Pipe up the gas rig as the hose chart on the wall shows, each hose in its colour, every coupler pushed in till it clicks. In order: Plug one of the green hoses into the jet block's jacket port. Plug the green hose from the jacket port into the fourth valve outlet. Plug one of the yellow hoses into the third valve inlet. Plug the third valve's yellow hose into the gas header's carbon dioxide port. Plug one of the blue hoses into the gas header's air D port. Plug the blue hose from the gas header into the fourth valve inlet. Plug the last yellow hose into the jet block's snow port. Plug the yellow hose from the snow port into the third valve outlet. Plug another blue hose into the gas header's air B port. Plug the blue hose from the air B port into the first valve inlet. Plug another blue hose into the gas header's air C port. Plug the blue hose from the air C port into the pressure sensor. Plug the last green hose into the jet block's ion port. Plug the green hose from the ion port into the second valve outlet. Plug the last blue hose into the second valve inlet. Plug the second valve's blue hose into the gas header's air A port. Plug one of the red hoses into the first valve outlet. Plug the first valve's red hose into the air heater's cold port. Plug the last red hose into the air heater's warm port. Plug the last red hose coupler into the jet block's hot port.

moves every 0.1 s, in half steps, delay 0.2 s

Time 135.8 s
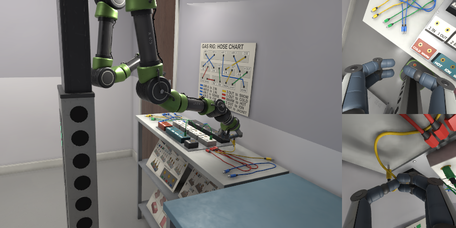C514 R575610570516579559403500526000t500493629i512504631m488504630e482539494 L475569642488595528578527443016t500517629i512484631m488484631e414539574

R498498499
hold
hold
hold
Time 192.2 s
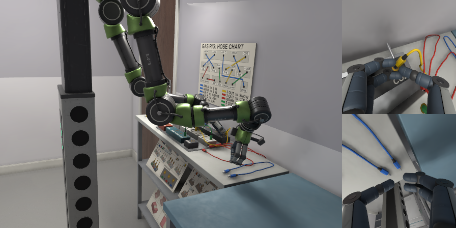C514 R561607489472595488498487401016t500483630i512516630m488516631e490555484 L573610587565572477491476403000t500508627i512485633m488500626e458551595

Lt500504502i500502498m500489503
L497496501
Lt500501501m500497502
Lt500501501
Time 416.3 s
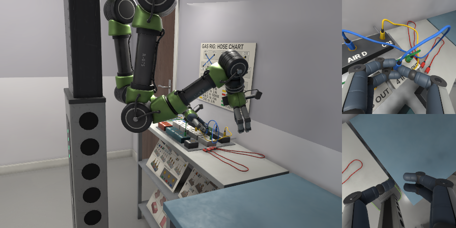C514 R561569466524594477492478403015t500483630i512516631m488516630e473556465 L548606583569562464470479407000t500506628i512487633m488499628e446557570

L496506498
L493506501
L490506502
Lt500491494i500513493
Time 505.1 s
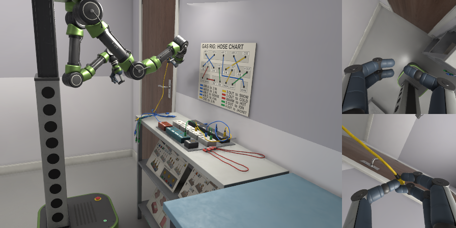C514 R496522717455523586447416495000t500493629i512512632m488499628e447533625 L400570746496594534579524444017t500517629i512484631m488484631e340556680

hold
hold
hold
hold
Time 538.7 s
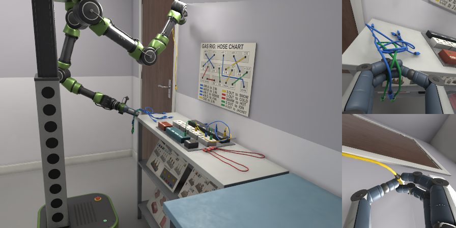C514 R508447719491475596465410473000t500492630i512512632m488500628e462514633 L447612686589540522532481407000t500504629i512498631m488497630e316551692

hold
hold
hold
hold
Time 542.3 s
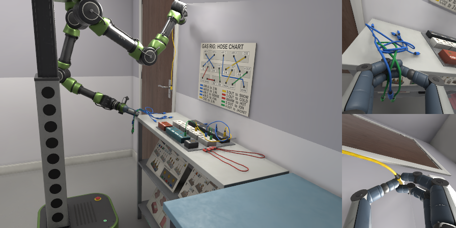C514 R508447719491475596465410473000t500492630i512512632m488500628e462514633 L447612686589540522532481407000t500504629i512498631m488497630e316551692

hold
hold
hold
hold
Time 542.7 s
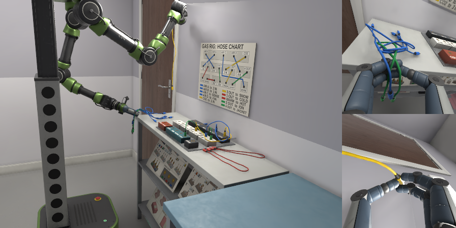C514 R508447719491475596465410473000t500492630i512512632m488500628e462514633 L447612686589540522532481407000t500504629i512498631m488497630e316551692

hold
hold
hold
hold
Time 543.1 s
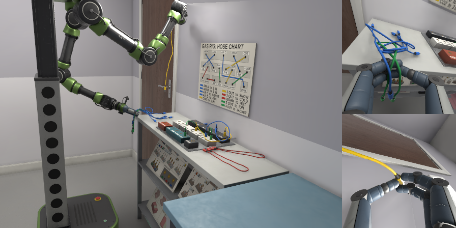C514 R508447719491475596465410473000t500492630i512512632m488500628e462514633 L447612686589540522532481407000t500504629i512498631m488497630e316551692

hold
hold
hold
hold
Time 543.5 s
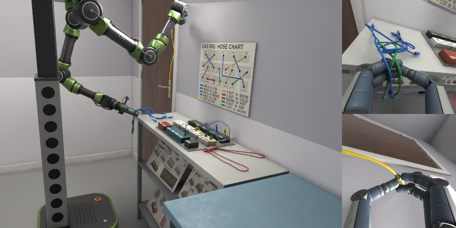C514 R508447719491475596465410473000t500492630i512512632m488500628e462514633 L447612686589540522532481407000t500504629i512498631m488497630e316551692

hold
hold
hold
hold
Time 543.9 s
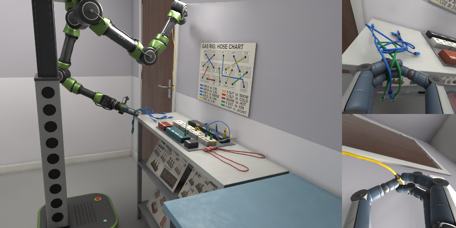C514 R508447719491475596465410473000t500492630i512512632m488500628e462514633 L447612686589540522532481407000t500504629i512498631m488497630e316551692

hold
hold
hold
hold
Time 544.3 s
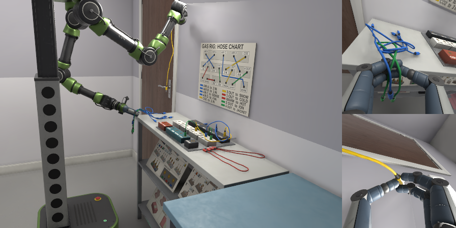C514 R508447719491475596465410473000t500492630i512512632m488500628e462514633 L447612686589540522532481407000t500504629i512498631m488497630e316551692

hold
hold
hold
hold
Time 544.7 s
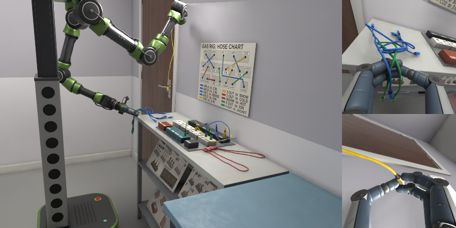C514 R508447719491475596465410473000t500492630i512512632m488500628e462514633 L447612686589540522532481407000t500504629i512498631m488497630e316551692

hold
hold
hold
hold
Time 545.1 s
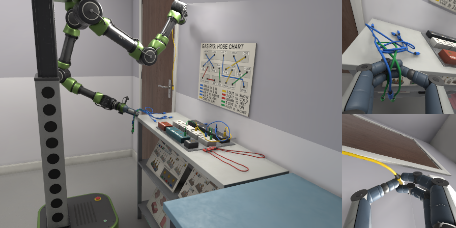C514 R508447719491475596465410473000t500492630i512512632m488500628e462514633 L447612686589540522532481407000t500504629i512498631m488497630e316551692

hold
hold
hold
hold
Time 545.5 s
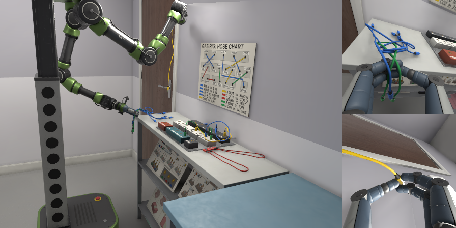C514 R508447719491475596465410473000t500492630i512512632m488500628e462514633 L447612686589540522532481407000t500504629i512498631m488497630e316551692

hold
hold
hold
hold
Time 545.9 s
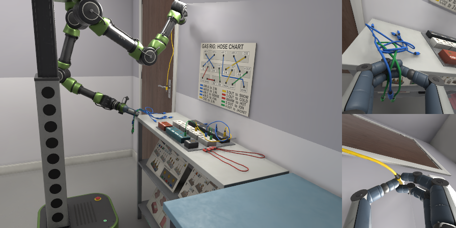C514 R508447719491475596465410473000t500492630i512512632m488500628e462514633 L447612686589540522532481407000t500504629i512498631m488497630e316551692

hold
hold
hold
hold
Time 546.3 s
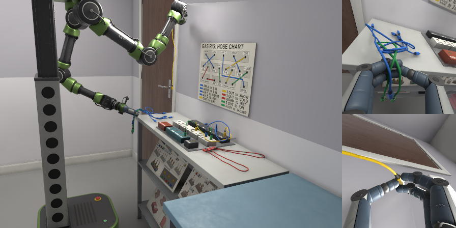C514 R508447719491475596465410473000t500492630i512512632m488500628e462514633 L447612686589540522532481407000t500504629i512498631m488497630e316551692

hold
hold
hold
hold
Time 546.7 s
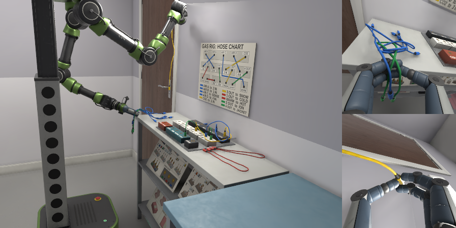C514 R508447719491475596465410473000t500492630i512512632m488500628e462514633 L447612686589540522532481407000t500504629i512498631m488497630e316551692

hold
hold
hold
hold
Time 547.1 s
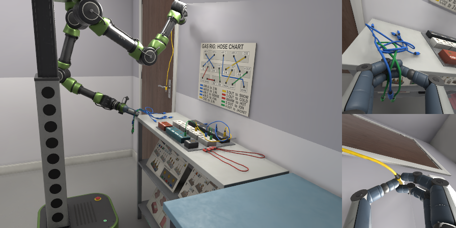C514 R508447719491475596465410473000t500492630i512512632m488500628e462514633 L447612686589540522532481407000t500504629i512498631m488497630e316551692

hold
hold
hold
hold
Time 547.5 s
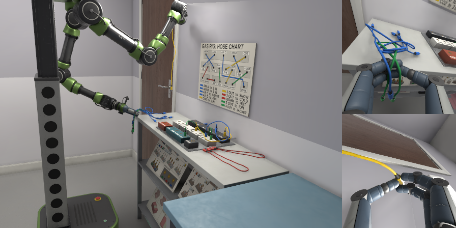C514 R508447719491475596465410473000t500492630i512512632m488500628e462514633 L447612686589540522532481407000t500504629i512498631m488497630e316551692

hold
hold
hold
hold
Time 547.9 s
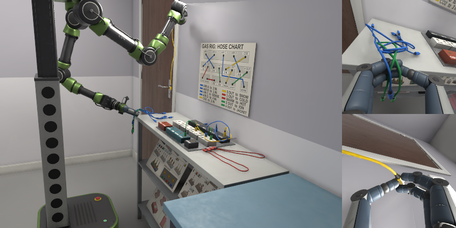C514 R508447719491475596465410473000t500492630i512512632m488500628e462514633 L447612686589540522532481407000t500504629i512498631m488497630e316551692

hold
hold
hold
hold
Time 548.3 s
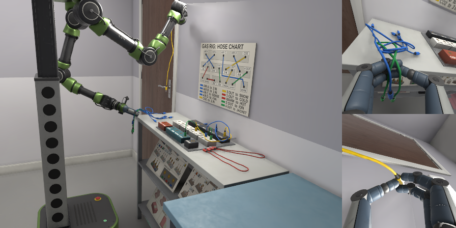C514 R508447719491475596465410473000t500492630i512512632m488500628e462514633 L447612686589540522532481407000t500504629i512498631m488497630e316551692

hold
hold
hold
hold
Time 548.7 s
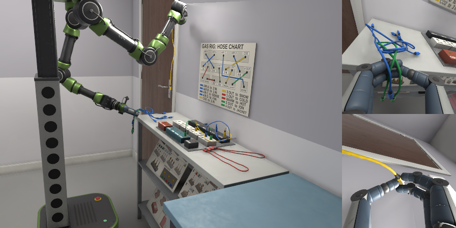C514 R508447719491475596465410473000t500492630i512512632m488500628e462514633 L447612686589540522532481407000t500504629i512498631m488497630e316551692

hold
hold
hold
hold
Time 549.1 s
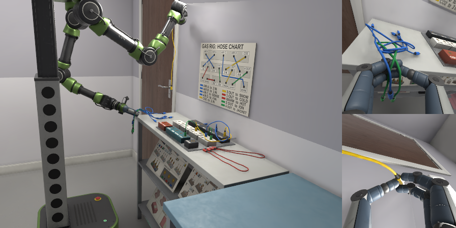C514 R508447719491475596465410473000t500492630i512512632m488500628e462514633 L447612686589540522532481407000t500504629i512498631m488497630e316551692

hold
hold
hold
hold
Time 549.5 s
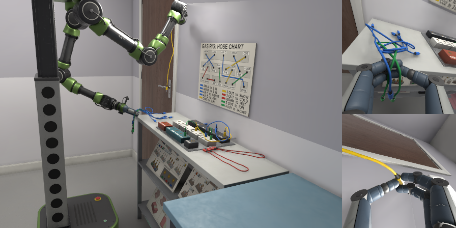C514 R508447719491475596465410473000t500492630i512512632m488500628e462514633 L447612686589540522532481407000t500504629i512498631m488497630e316551692

hold
hold
hold
hold
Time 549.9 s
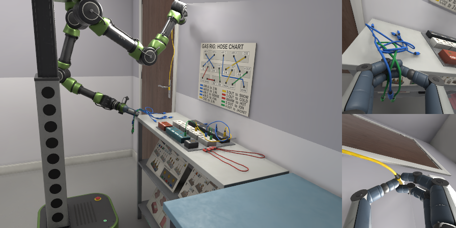C514 R508447719491475596465410473000t500492630i512512632m488500628e462514633 L447612686589540522532481407000t500504629i512498631m488497630e316551692

hold
hold
hold
hold
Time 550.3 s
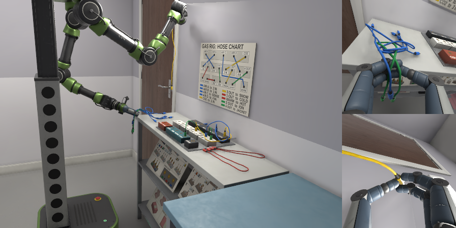C514 R508447719491475596465410473000t500492630i512512632m488500628e462514633 L447612686589540522532481407000t500504629i512498631m488497630e316551692

hold
hold
hold
hold
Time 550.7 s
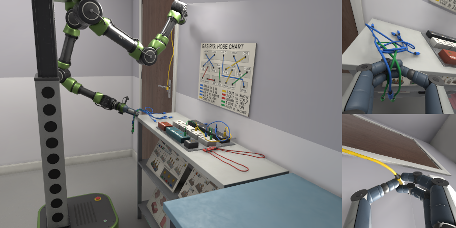C514 R508447719491475596465410473000t500492630i512512632m488500628e462514633 L447612686589540522532481407000t500504629i512498631m488497630e316551692

hold
hold
hold
hold
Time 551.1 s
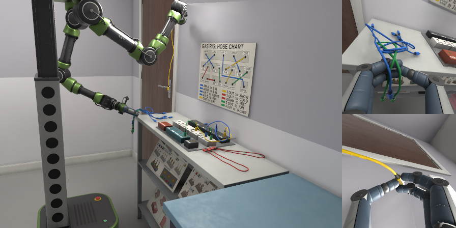C514 R508447719491475596465410473000t500492630i512512632m488500628e462514633 L447612686589540522532481407000t500504629i512498631m488497630e316551692

hold
hold
hold
hold
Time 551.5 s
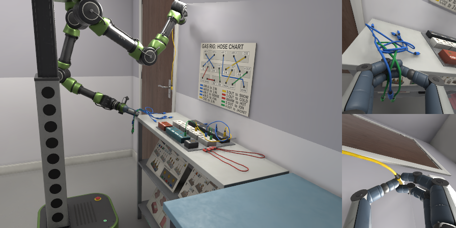C514 R508447719491475596465410473000t500492630i512512632m488500628e462514633 L447612686589540522532481407000t500504629i512498631m488497630e316551692

hold
hold
hold
hold
